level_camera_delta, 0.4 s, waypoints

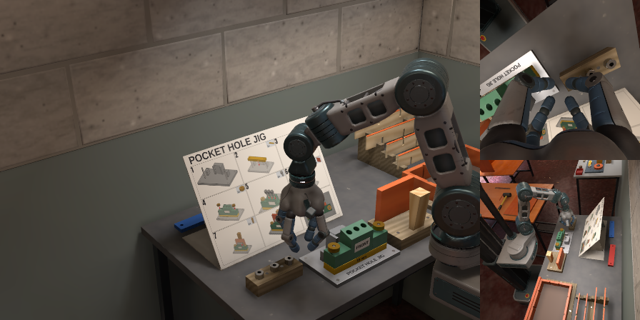R 120 828 1247, 1 100 0, -77 0 63, 34, tips 0 -27 157, 27 0 157, 0 27 157, -27 0 157. Base. Camera 926, -2 44 90, 100 4 0

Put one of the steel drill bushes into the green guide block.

R470529500500442501501t500501500i500500500m500500500r501500500 B500500500
